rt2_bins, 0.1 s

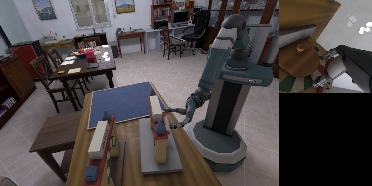R 747 -188 159, 65 -76 -4, 76 65 0, 92, tips 15 -6 124, 24 100 125, 7 101 126. Base. Camera 1178 2 589, -66 -53 -53, -58 81 -9

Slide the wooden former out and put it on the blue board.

0 127 128 130 128 128 128 10 128 128 128 128 128 128 128 128 128 128 128 128
